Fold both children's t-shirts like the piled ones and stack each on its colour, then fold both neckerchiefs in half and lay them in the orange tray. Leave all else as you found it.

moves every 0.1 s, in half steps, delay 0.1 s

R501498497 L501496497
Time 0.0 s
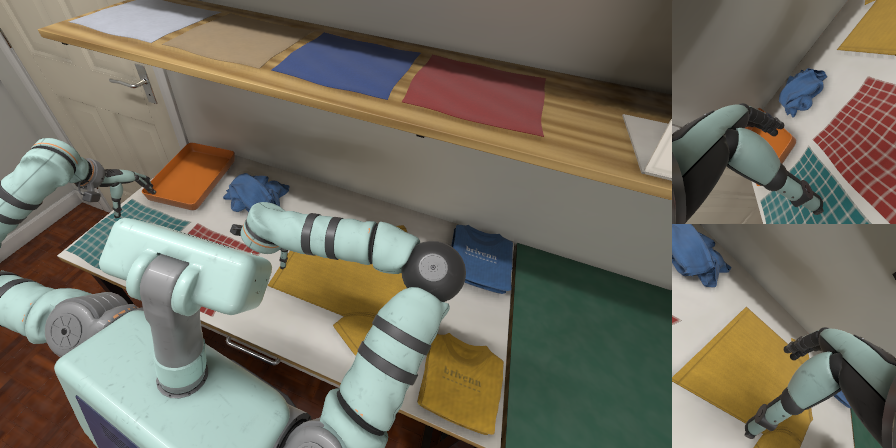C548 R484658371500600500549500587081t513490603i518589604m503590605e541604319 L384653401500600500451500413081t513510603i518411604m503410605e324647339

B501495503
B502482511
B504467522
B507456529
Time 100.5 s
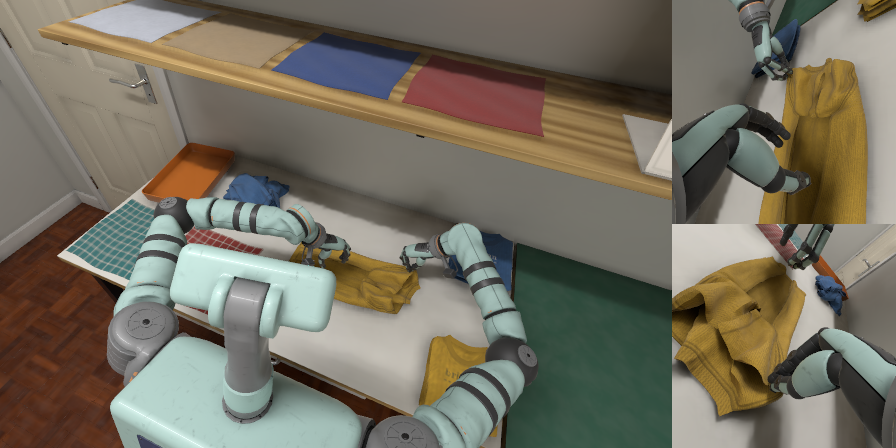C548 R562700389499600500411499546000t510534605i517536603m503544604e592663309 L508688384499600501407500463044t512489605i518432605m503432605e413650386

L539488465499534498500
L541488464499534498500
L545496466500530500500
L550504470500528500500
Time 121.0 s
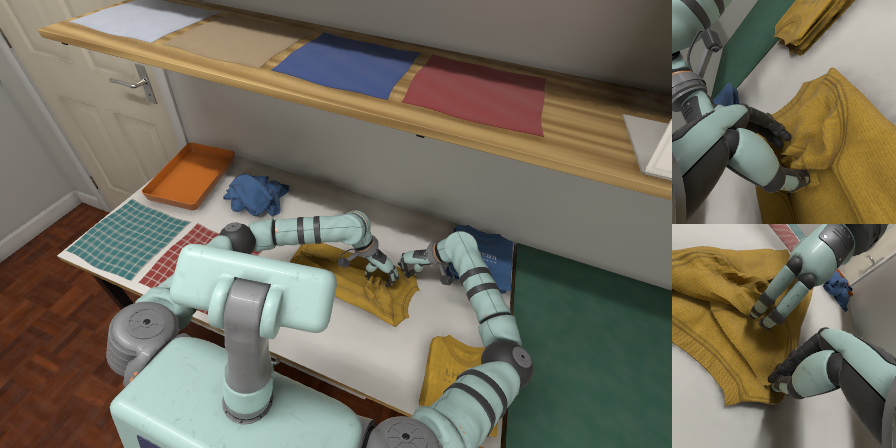C548 R563708390499600500411499546000t509534604i517536603m503544604e591666309 L540705382499600500404499528041t513487605i518434605m503434606e447665381

hold
L497496499
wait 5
L499494498
L498480494
L498468487
L499464484
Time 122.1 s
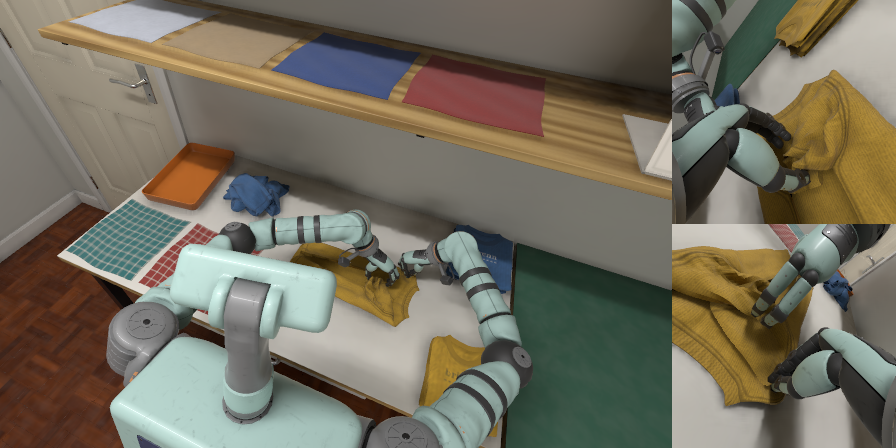C548 R563708390499600500411499546000t509534604i517536603m503544604e591666309 L540703382499600500404499528041t513487605i518434605m503434606e447664381

L498464487
L498464487
L499464484
L500478471499502498500
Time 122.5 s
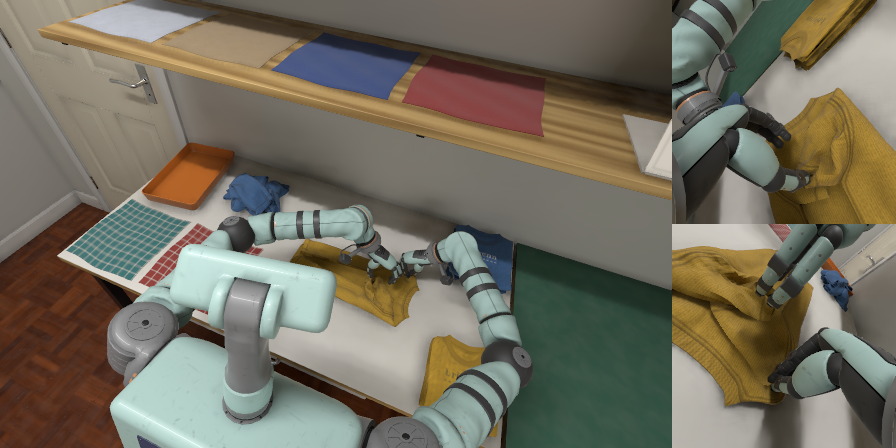C548 R563708390499600500411499546000t509534604i517536603m503544604e591666309 L541696379499600500404499528041t513487605i518434605m503434606e447660382

L501492458500504500500
L503496453500506500500
L504496452
L504498455500504500500
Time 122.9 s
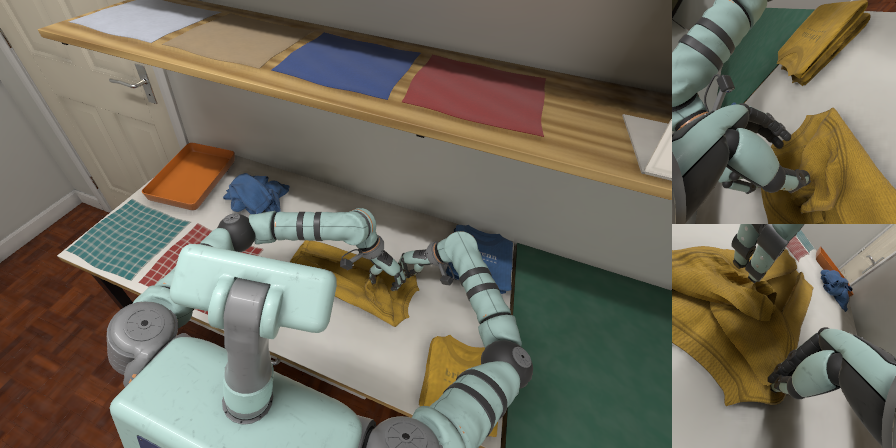C548 R563708390499600500411499546000t509534604i517536603m503544604e590666309 L541693371500600500405499531041t513487605i518434605m503434606e448658382

L504498455500506500500
L504498455
L503498457500504500500
L500498474
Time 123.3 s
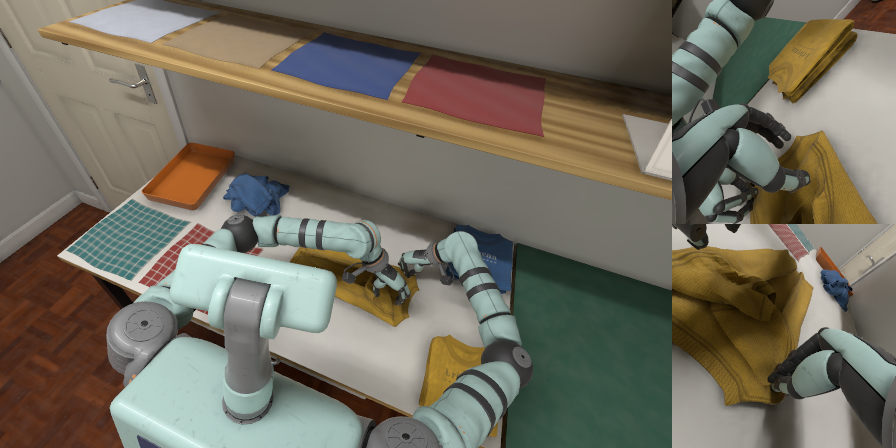C548 R563708390499600500411499546000t509534604i517536603m503544604e590666309 L543693361500600501406499534041t513487605i518434605m503434606e450658381

hold
hold
hold
hold
L499498498
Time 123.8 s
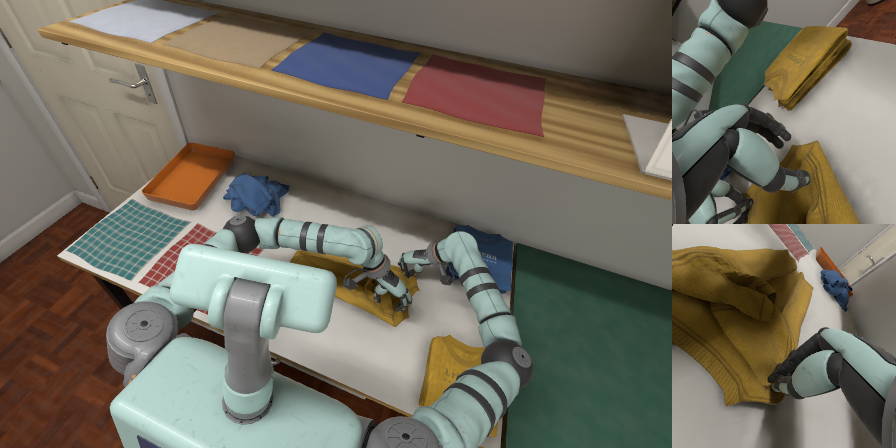C548 R563708390499600500411499546000t509534604i517536603m503544604e590666309 L543693357500600501406499535041t513487605i518434605m503434606e451658380

L499508498501504502500
L500520500499508503500
L500524500501510504500
L500524500502510503500
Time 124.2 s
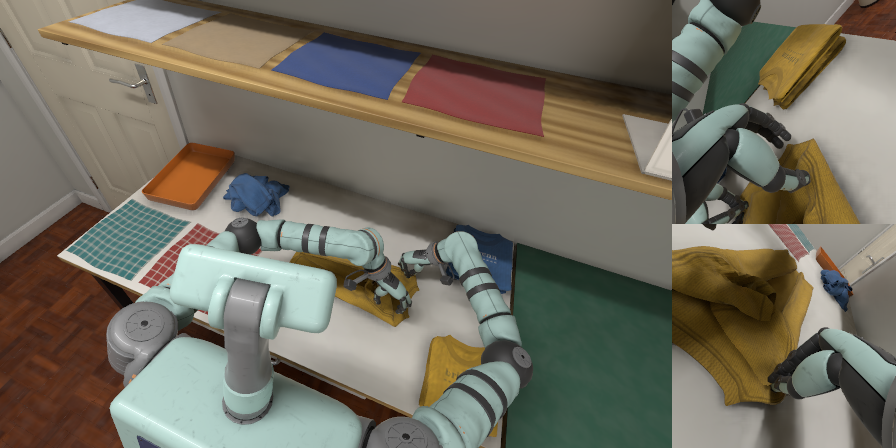C548 R563708390499600500411499546000t509534604i517536603m503544604e590666309 L543697358498600501408498539041t513487605i518434605m503434606e452659380

L501524502502508503500
L500524500502508503500
L499522498
L499518498
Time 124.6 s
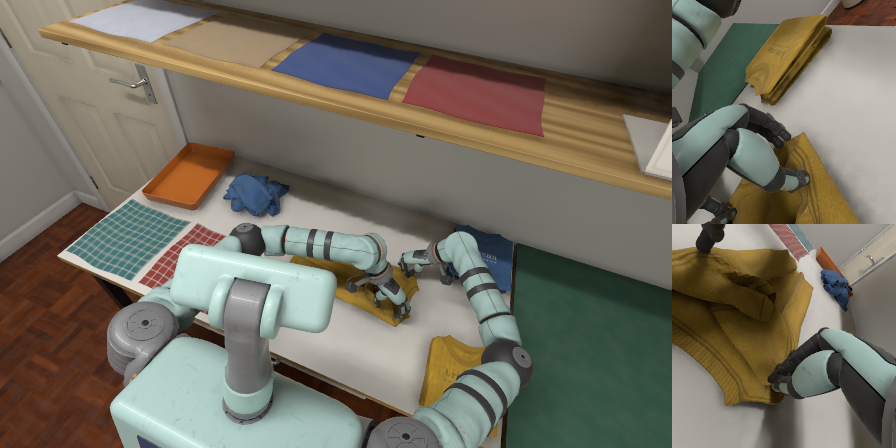C548 R563708390499600500411499546000t509534604i517536603m503544604e590666309 L544703358495600503411495545041t513487605i518434605m503434606e454663378

L497516499
L497514499
L497512499
L497510499
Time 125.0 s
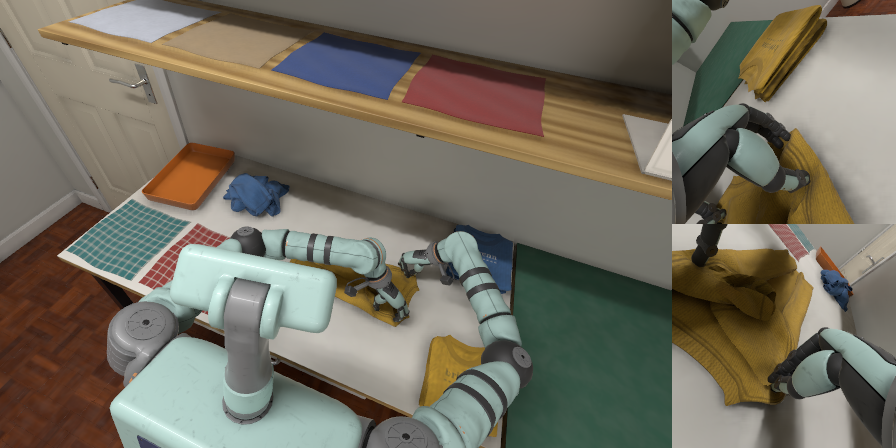C548 R563708390499600500411499546000t509534604i517536603m503544604e590666309 L544707358495600503411495545041t513487605i518434605m503434606e454665378

L497508499
L497506499
hold
L498504501
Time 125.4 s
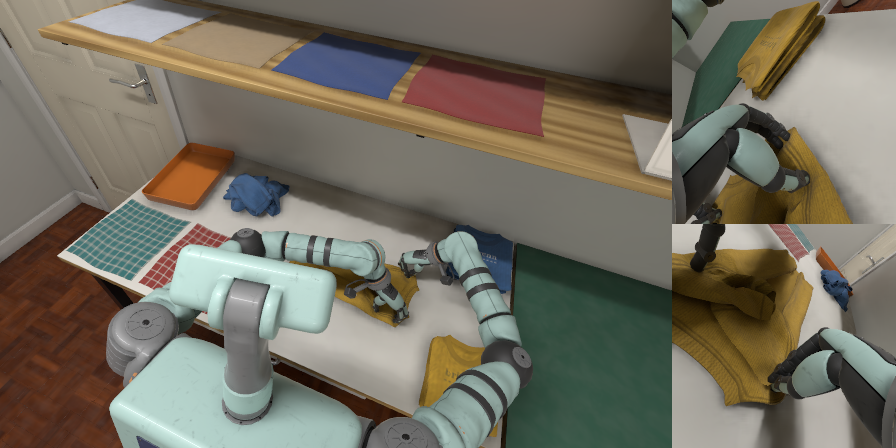C548 R563708390499600500411499546000t509534604i517536603m503544604e590666309 L544708358496600503411495545041t513487605i518434605m503434605e454666377

Lm501500500
hold
Lt500497500i499503500m500503500
L496504501t500495500i500505500m500505500
L494504502
L494504502t500495500i500504500m500504500
L494504502t500495500i500504500m500504500
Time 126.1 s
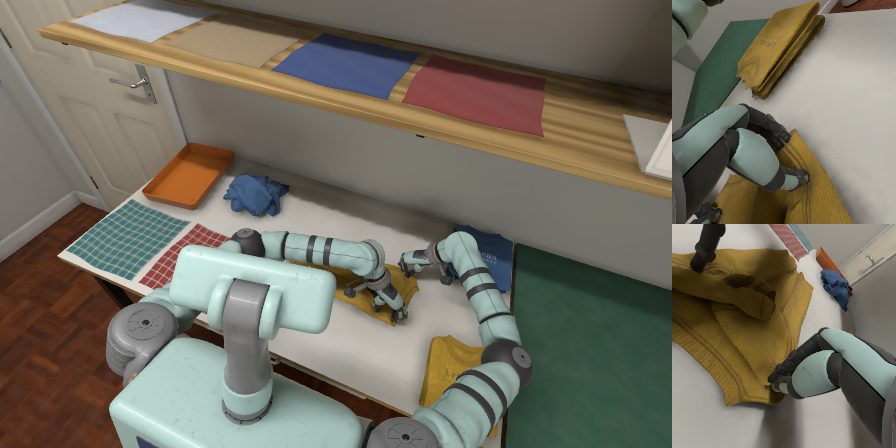C548 R563708390499600500411499546000t509534604i517536603m503544604e590666309 L543708358495600503411495545035t513486605i518438605m504438605e453666378

L492504503i500504500m500504500
L492504503t500495500i500504500m500504500
L492504503t500495500i500504500m500504500
L492504503t500495500i500504500m500504500
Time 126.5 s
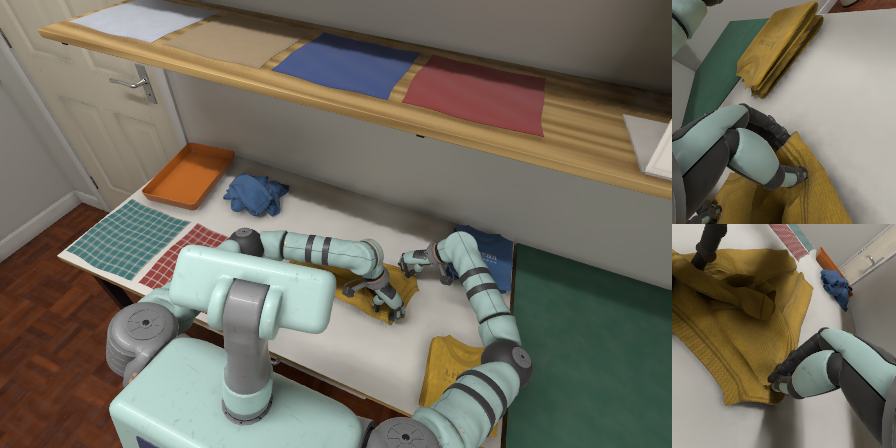C548 R563708390499600500411499546000t509534604i517536603m503544604e590666309 L543708358495600503411494545027t513482605i518442605m504443605e453666378

Lt500495500i500504500m500504500
L494504502t500495500i500504500m500504500
L492504503t500495500i500505500m500504500
L492504503t500495500i500505500m500504500
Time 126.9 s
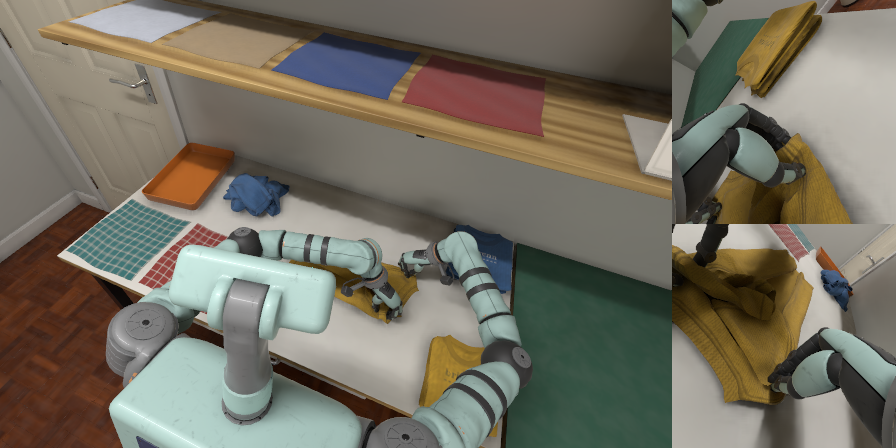C548 R563708390499600500411499546000t509534604i517536603m503544604e590666309 L542708359495600503411494545019t513478605i518446605m504447605e452666378

L494504502t500494500i500505500m500505500
L494506502t500494500i500506500m500505500
L494506502t500493500i500507500m500506500
Lt500499499i500508499m500506499
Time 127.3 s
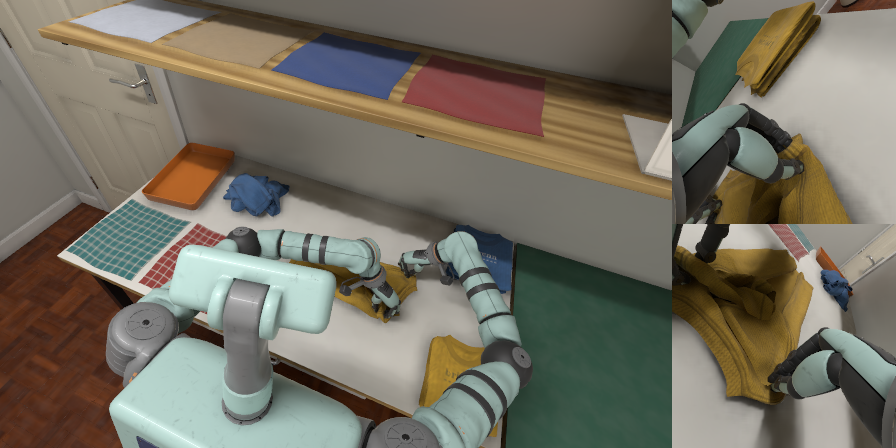C548 R563708390499600500411499546000t509534604i517536603m503544604e590666309 L541708359495600503411494545011t513474605i518450606m504451606e451666379

Li500509498m500507499
Li499508498m500507499
Li499507498m500507499
Li499504499
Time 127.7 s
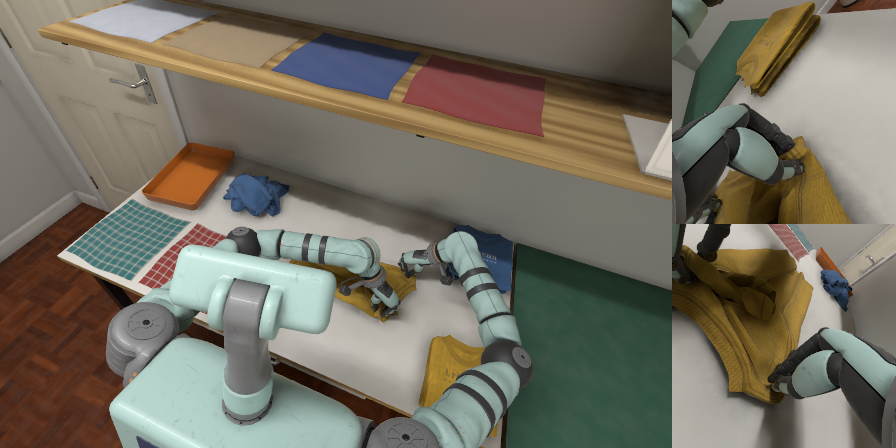C548 R563708390499600500411499546000t509534604i517536603m503544604e590666309 L541708359495600503411494545007t513476605i518457606m503456606e451666379

Lt501482494i499511495m500506496
Lt504467486i497520489m501510493
Lt506458477i496526484m502514491
Li495524484
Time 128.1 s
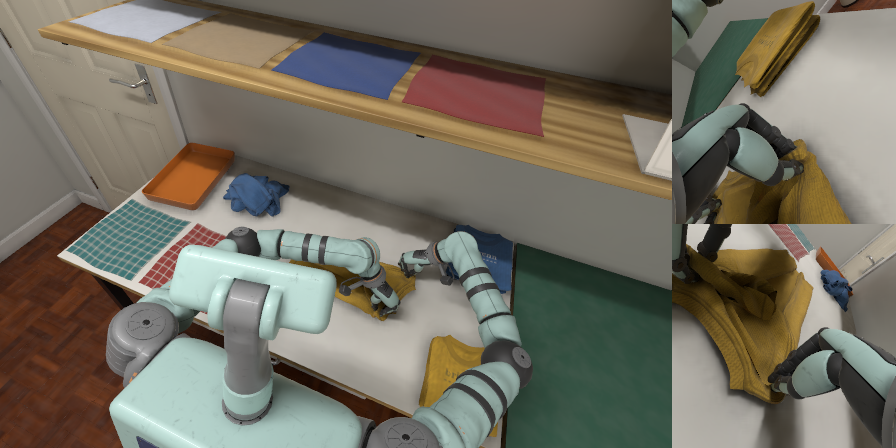C548 R563708390499600500411499546000t509534604i517536603m503544604e590666309 L541708359495600503411494545002t512475604i519461605m503459605e451666379

Li496526484
Lt506460478i496527483m502514492
hold
Lt506460477i496528482m502515491
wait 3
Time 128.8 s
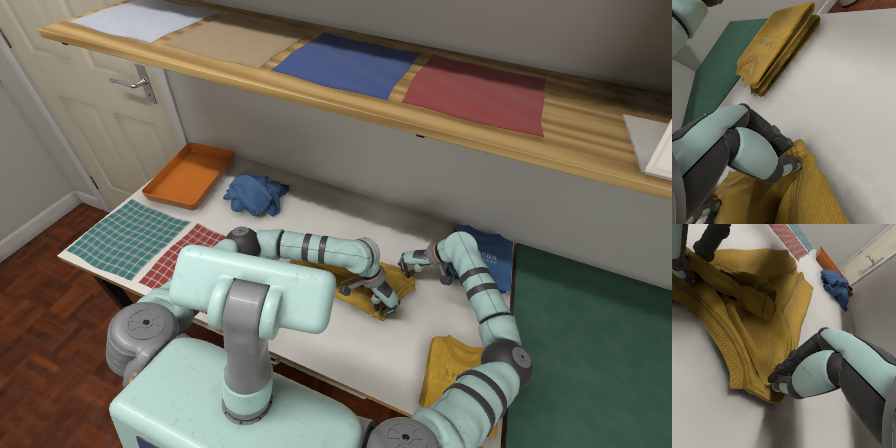C548 R563708390499600500411499546000t509534604i517536603m503544604e590666309 L541708359495600503411495545001t512472604i518459605m503459605e451666379

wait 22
R497482499499500498500 L496490501499500498500
R494466499501502497500 L496476501498500497500
R489458502 L494470502497500495500
R487456502502500496500 L489468502
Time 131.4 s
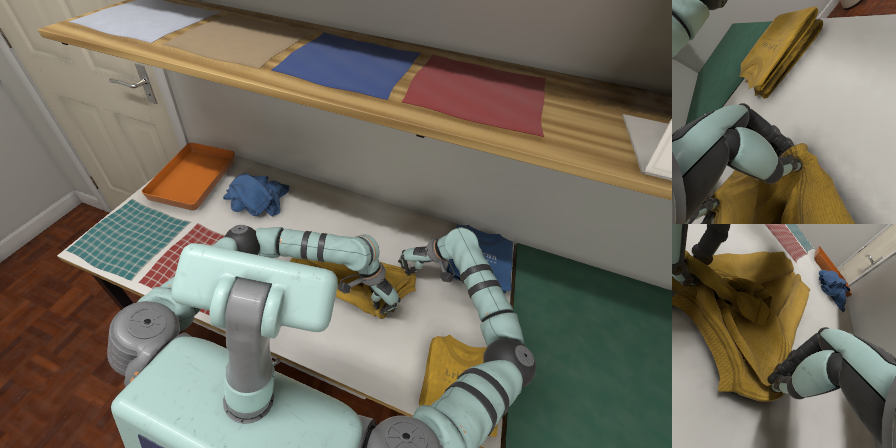C548 R562704390500600500412500547000t509534604i517536603m503545605e591664309 L540705360497600502411496545000t512472604i518459605m503459606e450666379

R483458504 L486468504499498496500
R480458506502502499500 L484470505497498495500
R477462508502502499500 L483472506497500495500
R475464509502500496500 L481472508498500497500
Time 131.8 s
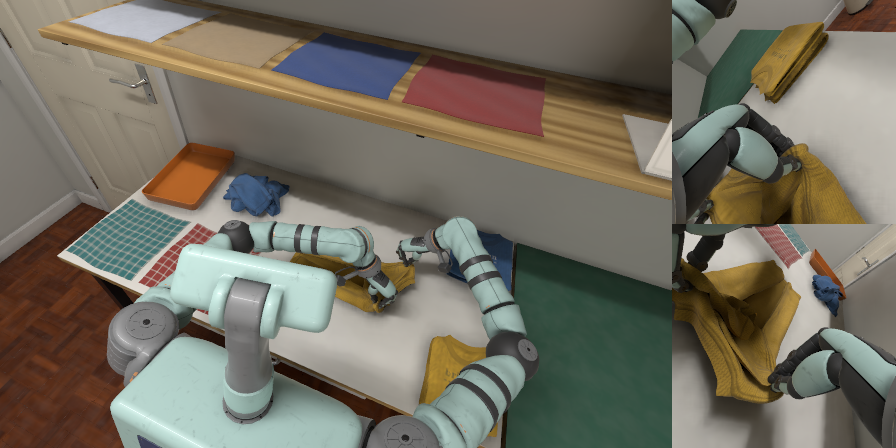C548 R559695392502600502412501547000t509534604i517536603m503545605e591660311 L538699361500600500410500544000t512472604i518458605m503459606e446663381

R472464511 L477474508498500497500
R469464511501500497500 L475474509497500495500
R467466512502502496500 L473476510497500495500
R464470514 L472476511498500497500
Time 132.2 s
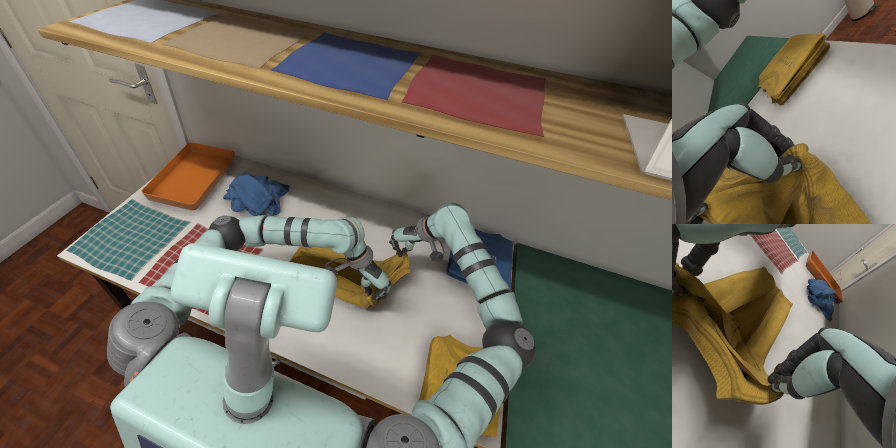C548 R553688394505600503412503548000t509534604i517536603m503545605e589656314 L533693363504600498410504544000t512472604i518458605m503459606e441662383

R462472515502500499500 L470478512499500496500
R460472516503500498500 L468480514499500496500
R458476516 L468482514498500497500
R456478517501502497500 L468482514497500495500
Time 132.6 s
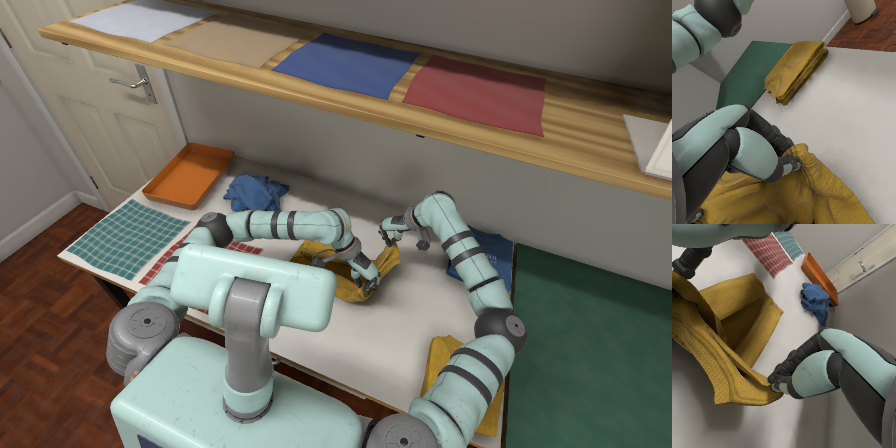C548 R543681399506600504412504548000t509534604i517536603m503545605e584652320 L526689367507600497410508544000t512472604i518458605m503459606e432661385

R456480517502502496500 L467484515
R454484518 L465486516498498497500
R454486518503500498500 L465488516497498495500
R455488520 L465492516498500497500
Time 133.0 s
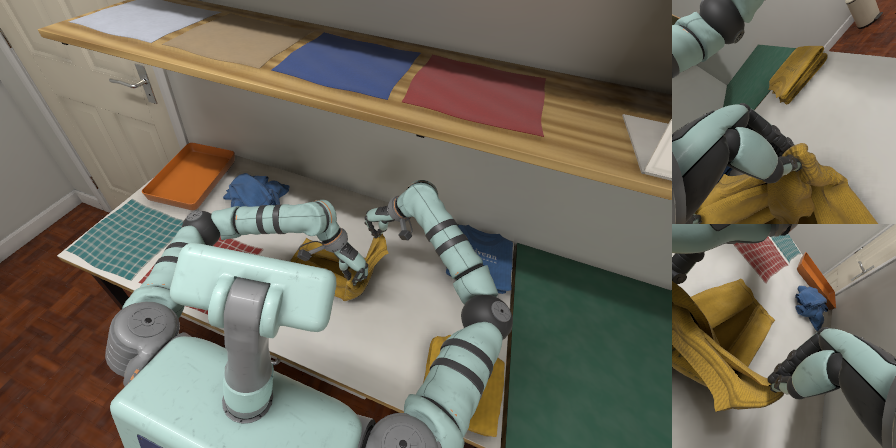C548 R535679403508600505413505549000t509534604i517536603m503545605e579649324 L520686370510599496410511543000t512471604i518458605m503459606e425661386

R454492518501502497500 L465492516498500497500
R454494518502502496500 L465494516498500497500
R454496518 L465496516498500497500
R458500516503500498500 L468498514498500497500
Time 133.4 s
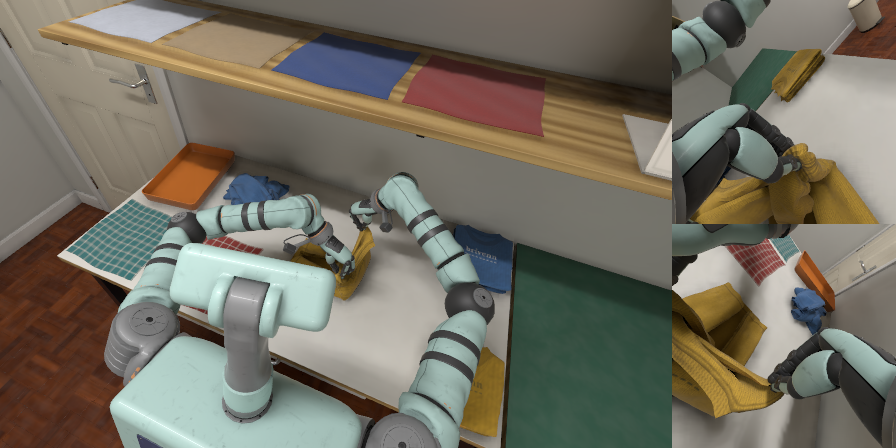C548 R523677408511599506413506550000t509534604i517536603m503545605e570647331 L511685375514599494411515542000t512471604i518458605m503459606e415662385

R475500509 L481498508
hold
hold
hold
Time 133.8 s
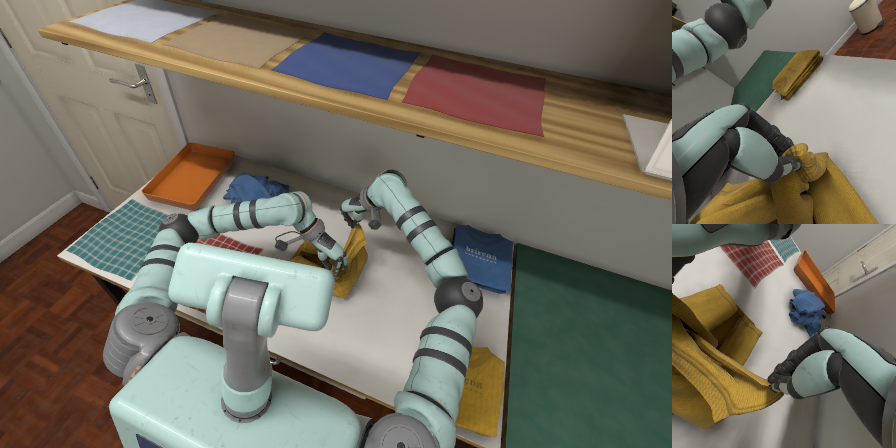C548 R520678410512599507413507550000t509534604i517536603m503545605e567647333 L508685376515599493411516542000t512471604i518458605m503459606e412662385

hold
hold
Ri497480487 L499498496
hold
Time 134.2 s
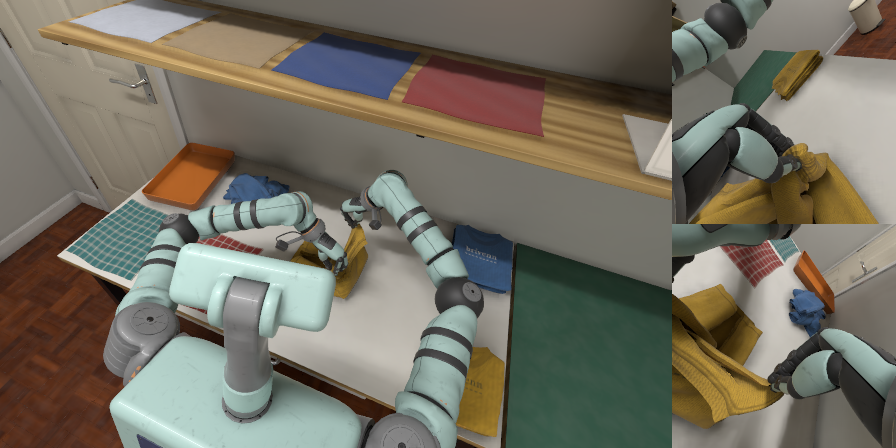C548 R520678410512599507413506550000t509534604i517536603m503545605e567647333 L508685376514599493411516542000t512471604i518458605m503459606e412662385

hold
Ri497480486m501485492
L501496497i495529482
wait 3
R482502505 L486500504499500498500
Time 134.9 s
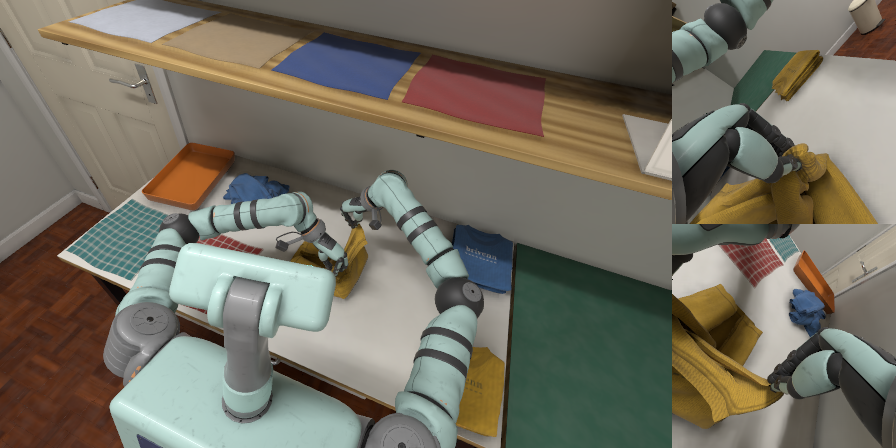C548 R520678410511599507413506550000t509534605i517536603m504545605e567647333 L509685376514599493411516542000t512472604i518458605m503459606e412662385

R465506513502502499500 L472502511499500496500
R458508516502502496500 L467504515498500494500
R459510515 L468506514497500495500
R463514512503500498500 L473508513498500497500
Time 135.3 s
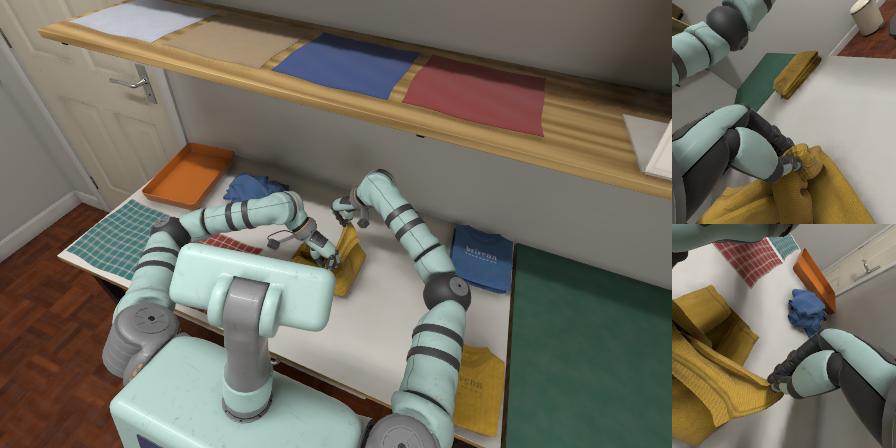C548 R513680413513599508414507550000t509534605i517536603m504545605e562647335 L503687378518598492411519542000t512471604i518458605m503459606e407664383

R465518513503500498500 L476510511498500497500
R469520511502502496500 L476512511498498497500
R471522510 L478514510498498497500
R473522510503500498500 L478516507499500496500
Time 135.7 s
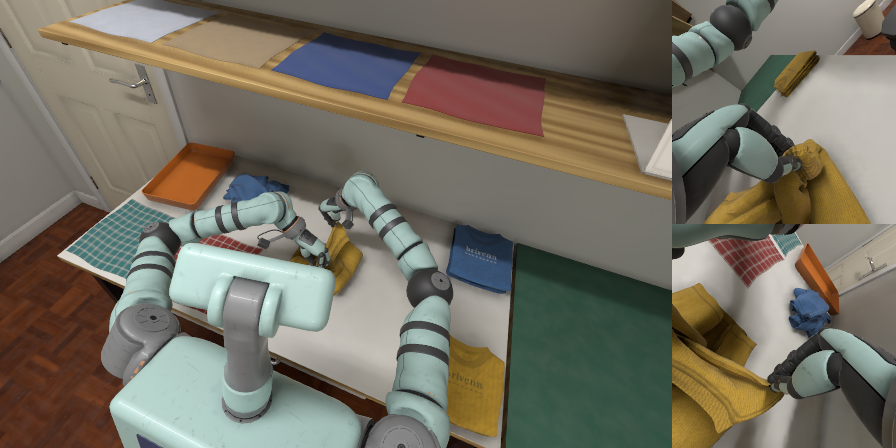C548 R506685417515598509415509551000t509534605i517535603m504545605e554649338 L497690381521597490412523541000t512471604i518458605m503459606e400667381

R477524508503500498500 L481516508499500496500
R482528505 L486516504498500497500
R483530504503502498500 L488518503498500497500
R487530502e480510506 L491520504498500497500
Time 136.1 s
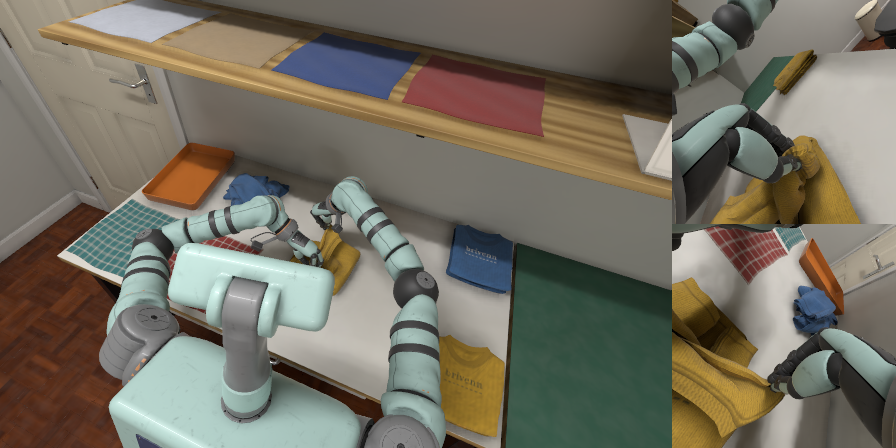C548 R500691419517598510415509552000t509534605i517535603m504545605e548652340 L493694383524596489413526541000t512471604i518458605m503459606e396670379

R488532500502500496500 L492522503498500497500
R493532500 L494522499499500496500
R496530498502500499500 L496520498499498496500
R501516497502502499500 L499512498
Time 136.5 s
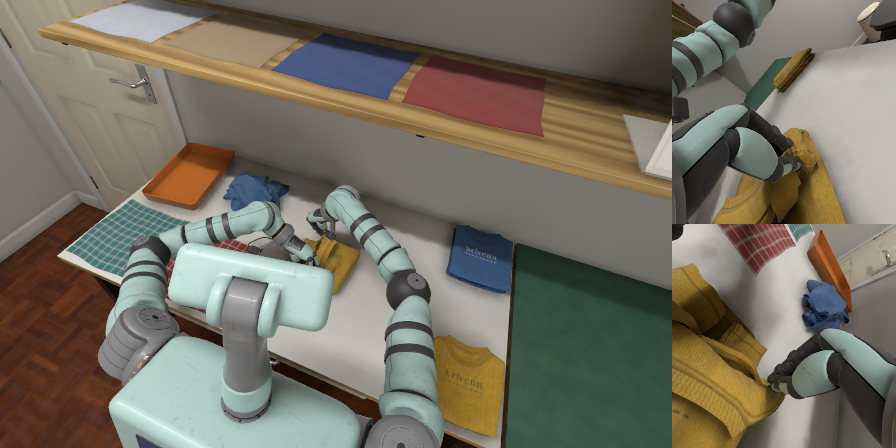C548 R498699420519598511415510552000t509534605i517535603m504545605e545654340 L492699384527595488413530540000t512471604i518458605m503459606e394674376

R502504496
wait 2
Lm502516490
hold
Lt506460477
R501494494 L503496498
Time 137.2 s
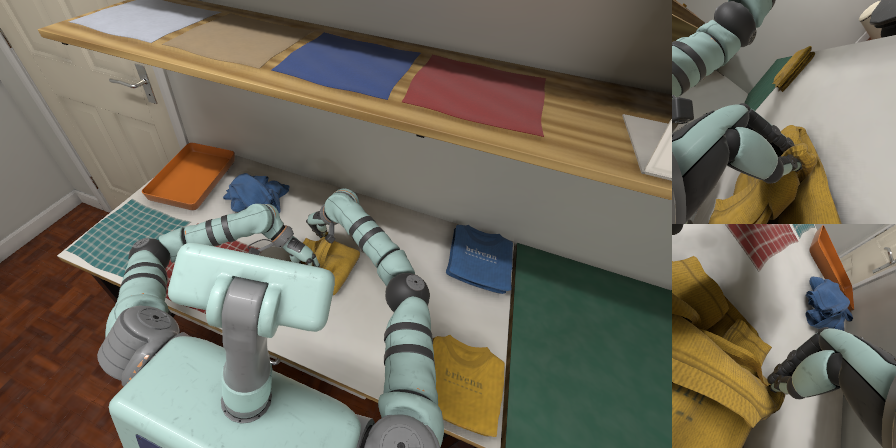C548 R498701420519597511416511553000t509534605i517535603m504545605e544656340 L492701384528595488413530539000t512472604i518459605m503459606e393676375

hold
R502496496
Lt506460476
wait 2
R502496496501500502500t508538477i497482488m500486493 L501496497501500502500t506462479i495527483m502514491
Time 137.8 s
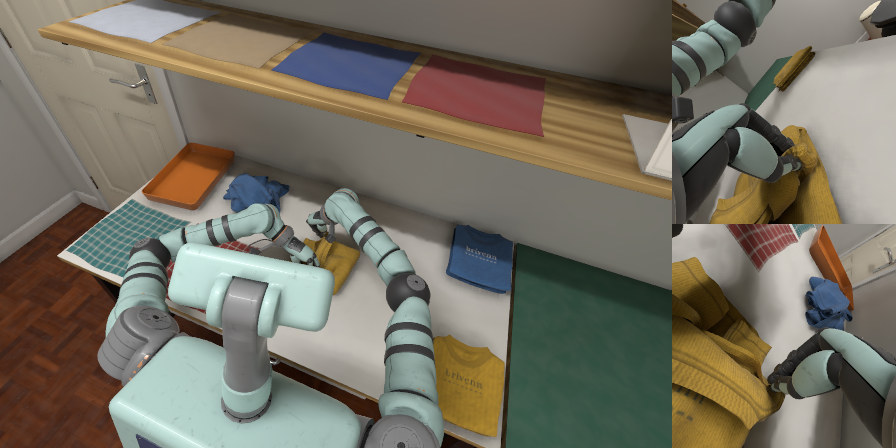C548 R498701420519597511416511553000t509534605i517535603m504545605e545656340 L492701384528595488413530539000t512471604i518459605m503459606e393676375

Rt505520491i499498498m500499499 L501496497502500503500t503478491i498510494m501500497
R501494494502498503500t503489500i502523504m499519501 L502496496502498506500t501508501i500484502m500477501
Rt503469500i501537503m499529500 L502494496502498506500t500526501i500470501m500468501
R502496496502500503500t505463500i500535501m499525500 L502494496503500505500t501531500i501467498m500473499
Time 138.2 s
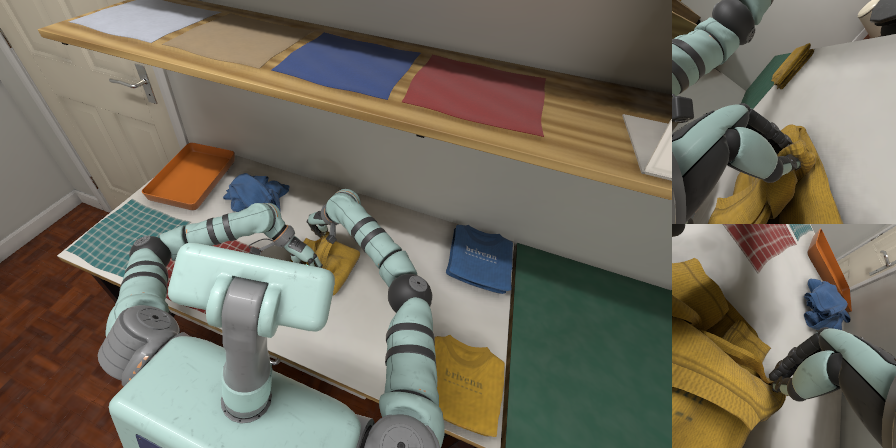C548 R498701420518598512415509552007t510532604i518547606m504555606e546656340 L492700384525596489412527539011t513473604i517450606m503446607e394675376

Rt502475499i499523498m500516499 L501494497503500505500t500522499i500478498m500483498
R499494496501500502500t501491499i500509498 L501496497502498506500t500508499i500491499
R499494496502498503500i500503500m500502500 L502496496502498506500m500497500
R502494496 L502496496503498505500i500501500
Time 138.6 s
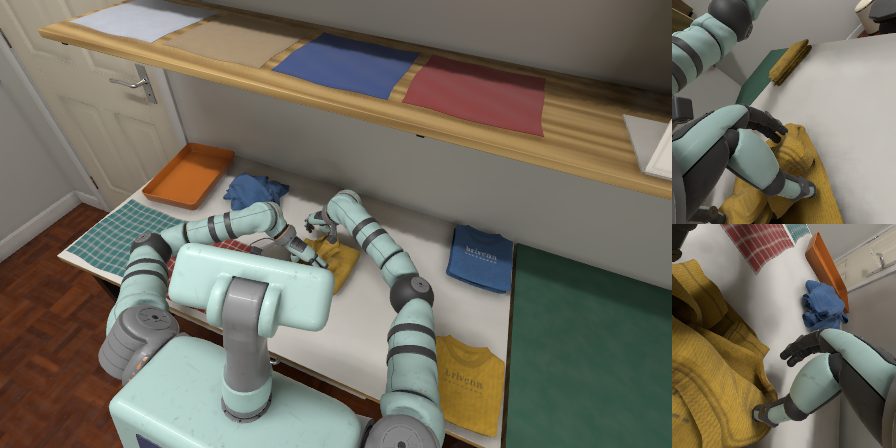C548 R498700420516598513415507552062t513502604i518576605m503577605e547656340 L492700384521597491411523539063t513499605i518423605m503424605e395673377

R502494496501500502500 L501494497503498505500t500499500
R502494496502500503500 L501494497503498505500
R502494496 L502494496503498508500
R507488493503500505500 L505488497503498508500
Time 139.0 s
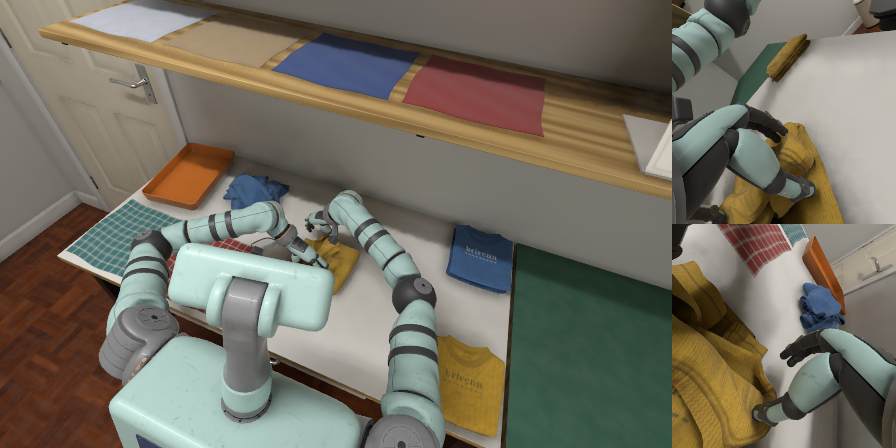C548 R498700420514598515415504552062t513502604i518577606m503576605e548657339 L492700384517598493409518538061t513498605i518424605m503424606e395671378

R513480487503500508500 L509480496504496509500
R515476486504500509500 L511478495505494511500
R515476486504500509500 L510478493505494511500
R516478487503500508500 L510476493504494509500
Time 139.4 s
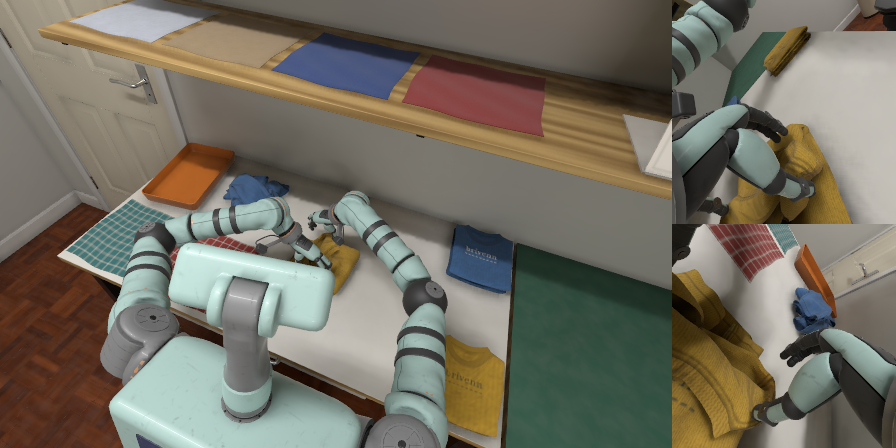C548 R500696418508598517415498552062t513502604i518577606m503576605e554657338 L493696384509600496407510535061t513498605i518424605m503424606e398666380

R514476488503500508500 L509478496504494509500
R514476488502502511500 L509478496505494511500
R514478488501502509500 L510480493504496509500
R509486492501500504500 L506486494502498506500
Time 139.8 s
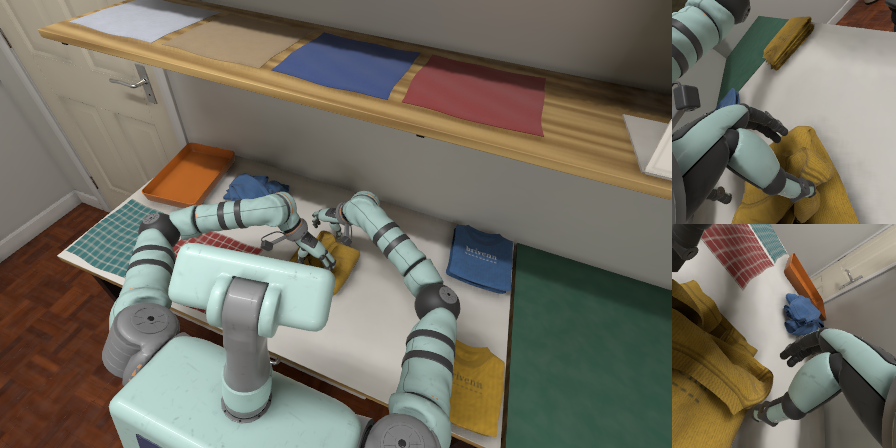C548 R503692416502598519415491553062t513502604i518577606m503576605e560658335 L495692383501600500405501531061t513498605i518424605m503424606e402661383

hold
hold
hold
hold
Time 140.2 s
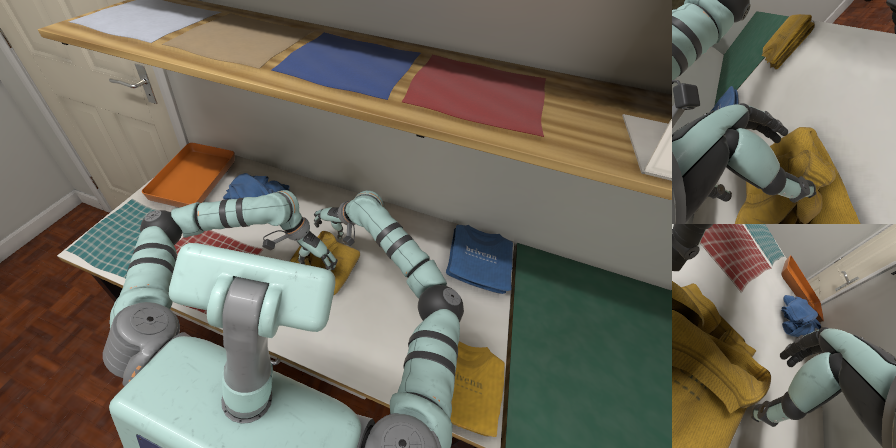C548 R504691416500598519415490552062t513502604i518577606m503576605e561658335 L495691383500600500405500530061t513498605i518424605m503424606e403659383

hold
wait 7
R512500485502496511500 L508500497505502511500
R523502473504492521500 L514502496509504525500
R530502469504492524500 L520502494511504528500
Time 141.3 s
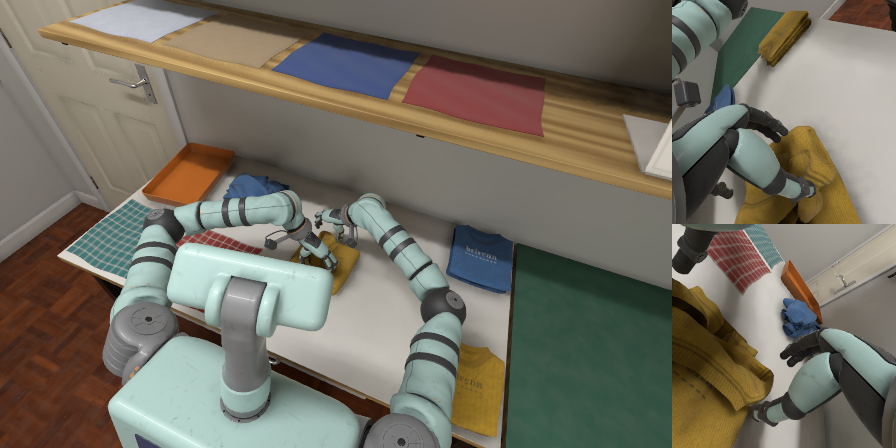C548 R505691414495598520415485550062t513502604i518577606m503576605e563659333 L496692383494600502405493531061t513498605i518424605m503424606e405658384

R530504469504492524500 L519502492511504528500
R528504470504492524500 L514504493510504529500
R525504472504492521500 L512504497510504527500
R513508480502494513500 L508506497505502516500
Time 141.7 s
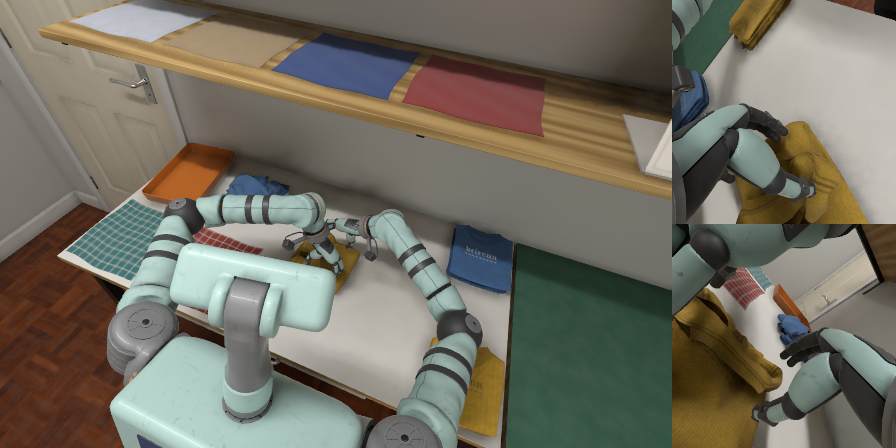C548 R511693408476595522416468545062t513502604i518577606m503576605e572668326 L499693383472595510411470533061t513498605i518424605m503424606e418651386

R501510490 L502508496
R495512496 L498508497
R495512496 L497510499
R498512494e500504500 L499510498
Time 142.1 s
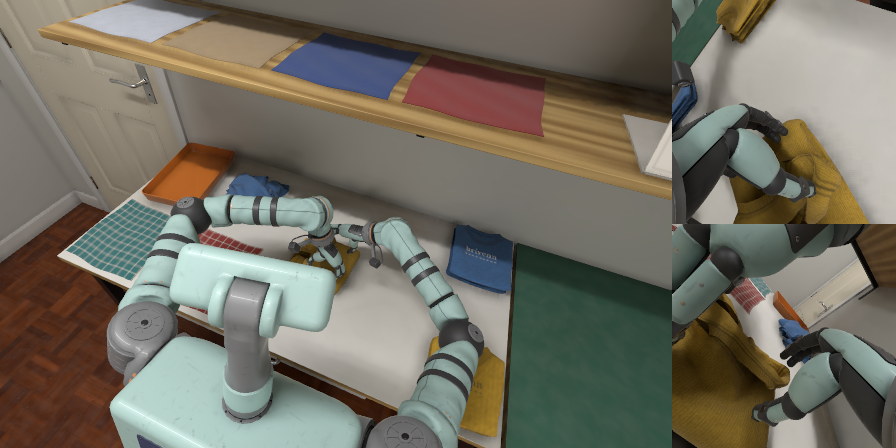C548 R511696406472594522417465543062t513502604i518577606m503576605e574673323 L500696383468594512412466533061t513498605i518424605m503424606e422650387

R498510497 L497508499
R489502502 L488504503
R479496504 L478498507
R473496506 L474496508
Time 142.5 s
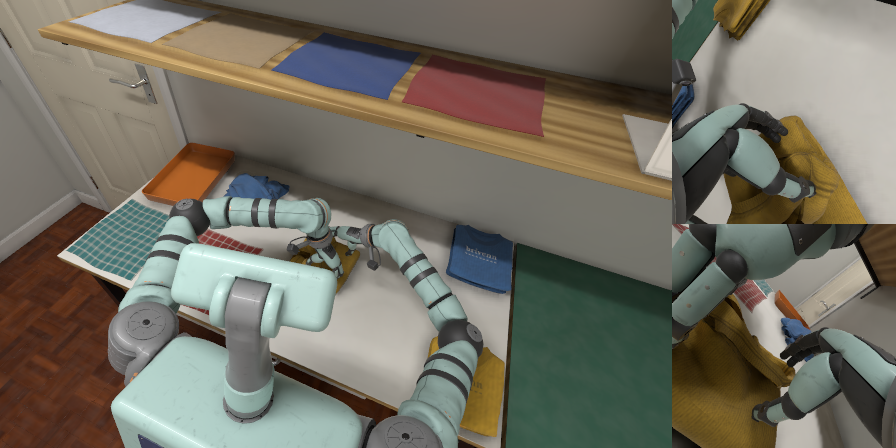C548 R510698407472594522417465543062t513502604i518577606m503576605e574673323 L498697383468594512412466533061t513498605i518424605m503424606e420652387

R472494509 L473496510
R475494509 L473496510
R476496506 L475496509
R476494506 L475496509
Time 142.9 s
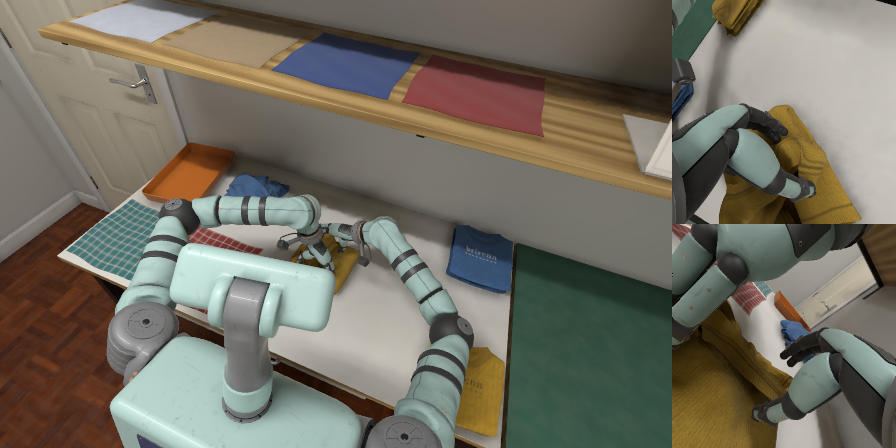C548 R504698409472594521417465543062t513502604i518577606m503576605e570673326 L492697386468594512412466533061t513498605i518424605m503424606e415651386

R474494508 L475496509
R475498509 L477498508
R475500509 L478500510
R477500508 L478500510
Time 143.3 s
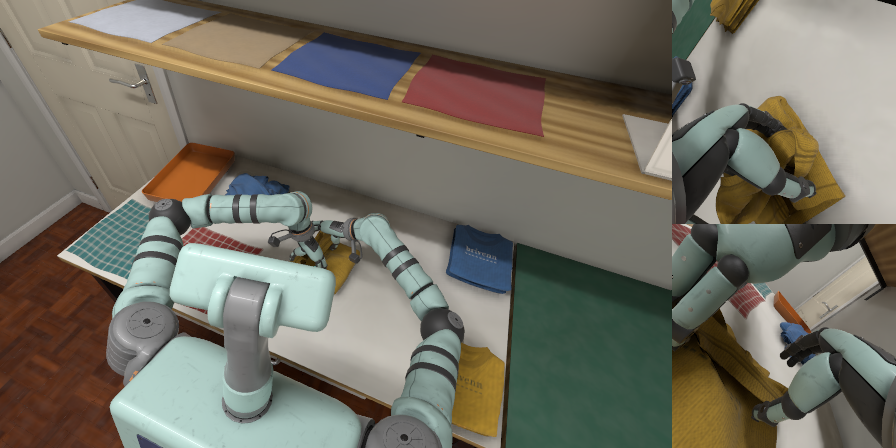C548 R499697411472594521417465543062t513502604i518577606m503576605e565672329 L487697388468594512412466533061t513498605i518424605m503423606e410651386

R474498508 L477500508
R475498509 L478500507
R475500509 L477500508
R477500508 L477500508
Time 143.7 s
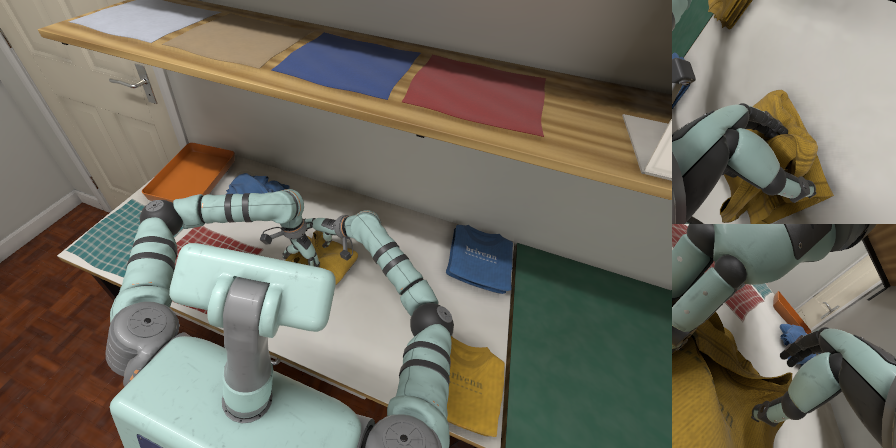C548 R493698414472594521417465543062t513502604i518577606m503576605e560672332 L482698391468594512412466533061t513498605i518424605m503423606e405651385

R477500508 L478500510
R474498508 L478500510
R474498508 L477500508
R475498509 L477498508
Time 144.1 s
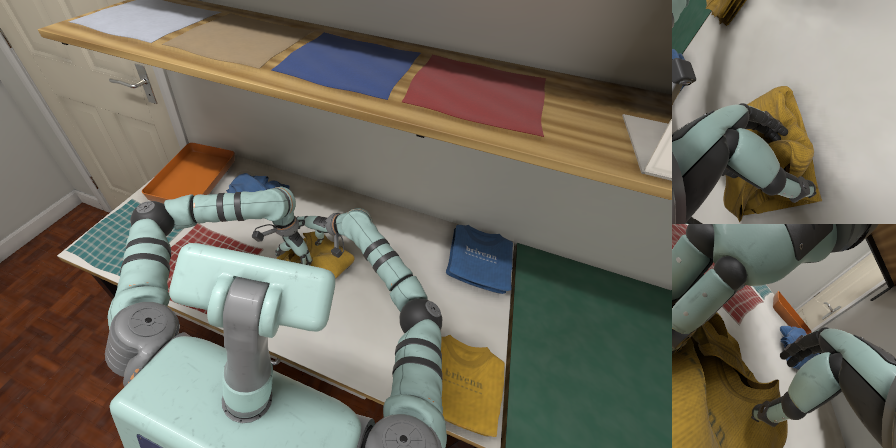C548 R486699417472594521417465543062t513502604i518577606m503576605e553671335 L476699394468594512412466533061t513498605i518424605m503423606e399651383

R475498509 L475498509
R475500509 L475500509
R474500508 L475500509
R474498508 L475498509
